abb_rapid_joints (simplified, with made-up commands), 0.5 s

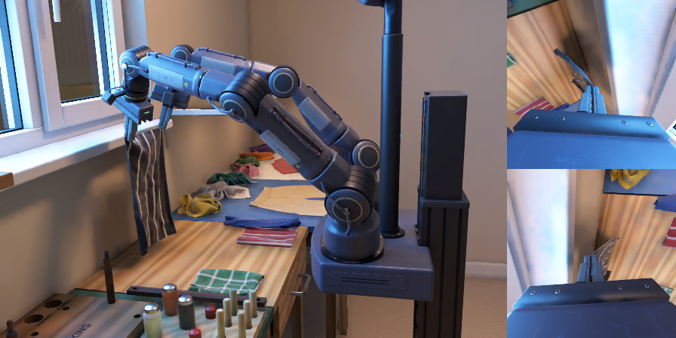R joints -32 51 -30 31 -1 84 -90, 663 -83 1142, 37 0 -93, -91 -20 -36, 2. L joints -4 43 22 39 -23 81 -101, 662 131 1144, 35 -31 -88, 82 -36 45, 2. Torso joints 466. Base. Camera -9 1355 1353, 25 -94 -23, -97 -25 -4
T_ROB_R: MoveAbsJ [-31.7,50.8,-29.9,31.4,-1.1,84.4,-90.5], v10, fine, tool0;
T_ROB_R: g_MoveTo 2.0;
T_ROB_L: MoveAbsJ [-4.3,42.7,22.5,38.7,-22.6,80.9,-100.9], v10, fine, tool0;
T_ROB_L: g_MoveTo 2.4;
Set_torso [466.1];
Set_base [0.0,0.0,0.0];

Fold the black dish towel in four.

T_ROB_R: g_MoveTo 5.3;
T_ROB_L: g_MoveTo 5.4;
Set_base [-0.2,0.0,0.0];
